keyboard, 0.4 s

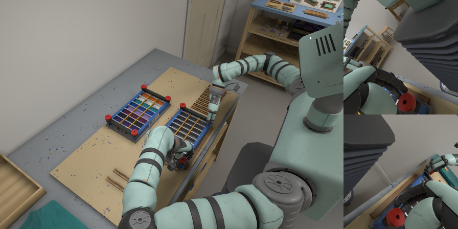R 214 708 642, 1 100 2, -38 2 -93, 32, tips 13 17 104, 20 62 105, 6 61 105. L 77 707 426, 0 100 0, -84 0 -54, 32, tips 13 -17 105, 20 -62 106, 5 -62 105. Base. Camera 784, 4 73 68, 100 -5 0

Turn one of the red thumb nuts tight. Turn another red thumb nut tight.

R> d2 r1 s11 k1 x11 L> d5 f1 w10
